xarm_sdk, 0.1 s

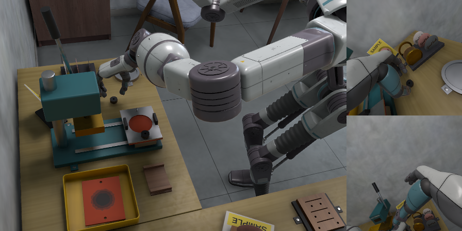R 717 -92 431, 22 89 -41, 96 -12 25, 119, tips 21 -14 152, 30 130 154, 6 130 155. L 747 96 65, -1 1 -100, -99 -10 1, 46, tips 21 -25 153, 34 -91 155, 9 -91 154. Camera 621 1085 1017, -7 -68 -73, -100 1 9
right.set_servo_cartesian([716.5, -91.8, 431.1, 148.4, -61.6, 111.0])
right.set_gripper_position(850)
right.move_thumb(21.3, -13.6, 151.9)
right.move_index(29.9, 129.6, 153.6)
right.move_middle(5.8, 130.3, 154.5)
left.set_servo_cartesian([746.6, 95.7, 65.3, 179.7, 0.5, -84.2])
left.set_gripper_position(328)
left.move_thumb(21.1, -24.8, 153.4)
left.move_index(33.6, -91.3, 154.8)
left.move_middle(8.7, -91.0, 154.3)

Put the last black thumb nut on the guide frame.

right.set_servo_cartesian([716.5, -91.9, 431.1, 148.4, -61.6, 111.0])
right.move_thumb(21.2, -13.5, 151.9)
left.set_servo_cartesian([745.8, 95.3, 55.3, 179.7, 0.5, -84.2])
left.set_gripper_position(304)
left.move_thumb(21.1, -28.8, 153.4)
left.move_index(33.6, -88.3, 154.9)
left.move_middle(8.7, -90.6, 155.1)
